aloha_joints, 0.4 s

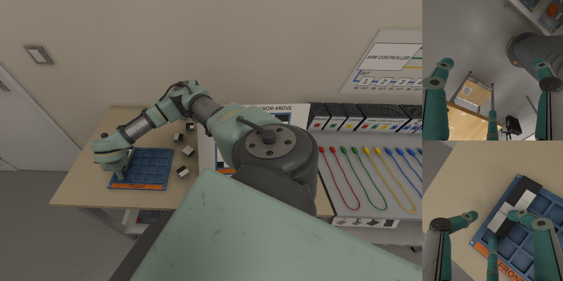R joints 68 38 -96 96 -163 80 20, 585 -219 50, 47 -9 -88, -78 -51 -36, 61, tips 0 -38 146, 34 19 147, -33 19 146. L joints -8 127 15 117 -82 93 -87, 354 384 407, 0 0 -100, 0 -100 0, 142, tips 0 82 147, 71 -41 147, -71 -41 147. Torso joints 490. Base. Head -62 50. Camera 62 -67 671, 30 -56 -77, -88 -48 0
[-0.135, 2.223, 0.256, 2.041, -1.436, 1.620, -1.522, 1.00, 0.000, 0.082, 0.147, 0.071, -0.041, 0.147, -0.071, -0.041, 0.147, 1.188, 0.663, -1.668, 1.683, -2.840, 1.397, 0.348, 0.43, 0.000, -0.038, 0.146, 0.034, 0.019, 0.147, -0.033, 0.019, 0.146, 0.490, 0.000, 0.000, 0.000, -1.074, 0.874]

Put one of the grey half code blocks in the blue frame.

[-0.135, 2.222, 0.255, 2.041, -1.436, 1.621, -1.522, 1.00, 0.000, 0.082, 0.147, 0.071, -0.041, 0.147, -0.071, -0.041, 0.147, 1.212, 0.673, -1.666, 1.709, -2.828, 1.420, 0.338, 0.42, 0.000, -0.038, 0.146, 0.032, 0.019, 0.147, -0.033, 0.019, 0.146, 0.490, 0.000, 0.000, 0.000, -1.073, 0.874]
